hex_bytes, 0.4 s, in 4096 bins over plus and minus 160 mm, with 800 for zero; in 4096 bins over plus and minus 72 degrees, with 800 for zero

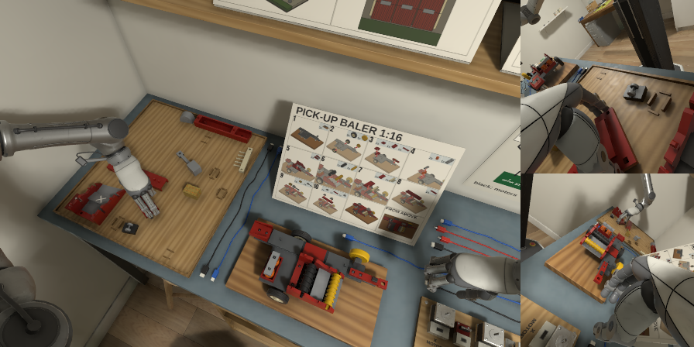R 383 703 155, -1 100 0, -91 -1 41, 40, tips 14 23 134, 25 79 135, 6 79 135, -11 79 131. L -372 828 446, 0 100 0, -65 0 76, 93, tips 10 2 134, 26 -107 136, 7 -107 135, -11 -44 63. Base. Camera 852, -2 84 54, 100 2 0

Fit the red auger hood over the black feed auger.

8008008008008008009DE8008008008008008008008008008008008007BD76773C80280182B3F18008008008008008008008008008007F27DC800800800
